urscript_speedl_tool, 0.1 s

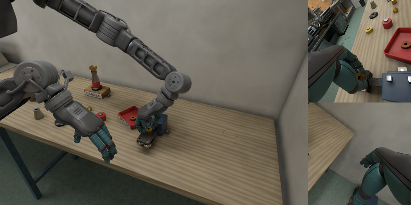R -165 397 384, 0 100 0, 92 0 -40, 96, tips 15 -12 123, 21 106 124, 4 106 125, -13 107 122. L -25 518 592, 1 100 -1, 99 -1 17, 19, tips 18 -31 124, 24 -63 125, 6 -67 125, -10 -43 56. Base. Camera 597, 0 56 83, 100 1 0

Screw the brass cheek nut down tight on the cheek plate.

speedl(in_tool([0.000, 0.000, 0.000, 0.00, 0.00, 0.00]), a=5) # right
rq_move(0) # right
set_thumb([0.000, 0.000, 0.000]) # right
set_index([0.000, 0.000, 0.000]) # right
set_middle([0.000, 0.000, 0.000]) # right
set_ring([0.000, 0.000, 0.000]) # right
speedl(in_tool([0.000, 0.000, 0.000, -0.01, 0.00, 0.42]), a=5) # left
rq_move(191) # left
set_thumb([-0.002, 0.017, 0.001]) # left
set_index([0.000, -0.017, 0.003]) # left
set_middle([0.000, -0.015, 0.001]) # left
set_ring([0.000, 0.000, 0.000]) # left
set_base([0.000, 0.000, 0.00])
